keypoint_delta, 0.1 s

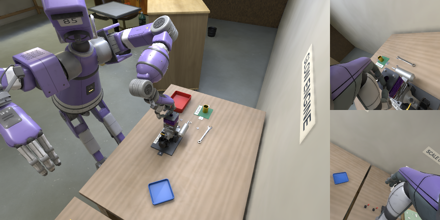R -311 411 298, 0 100 0, 79 0 -61, 96, tips 15 -12 123, 21 106 124, 4 106 125, -13 107 122. L -1 637 652, 0 100 -1, -80 -1 -60, 5, tips 17 -32 105, 19 -59 108, 7 -45 64, -11 -43 56. Base. Camera 796, 0 68 74, 100 1 0

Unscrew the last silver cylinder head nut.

R500500501501500499501500499 L502500501490499511509499489t500499501i499498500m500501506r501502506 B500500500
